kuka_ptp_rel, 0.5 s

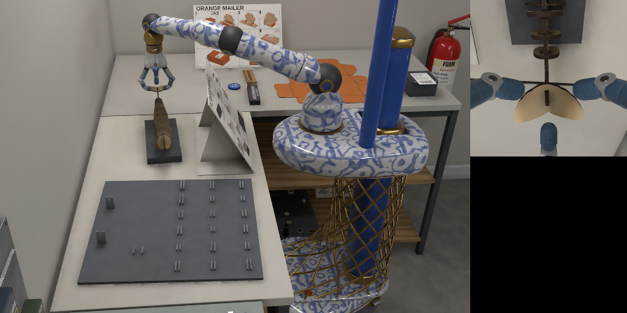R joints 6 65 -53 44 46 84 -14, 637 -259 150, 1 -3 -100, 89 -45 2, 51, tips 0 -33 134, 29 17 134, -29 17 134. Torso joints 580. Base. Camera 515 1655 1030, -8 -84 -53, -100 9 1

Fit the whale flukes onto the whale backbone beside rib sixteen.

PTP_REL {A1 -10.71, A2 -12.90, A3 -6.58, A4 19.61, A5 -3.35, A6 -0.63, A7 -6.36}
GRIP(85.4)
SET_thumb({thumb_x 0.0, thumb_y -19.3, thumb_z 12.7})
SET_index({index_x 16.8, index_y 9.7, index_z 12.2})
SET_middle({middle_x -17.5, middle_y 9.4, middle_z 12.1})
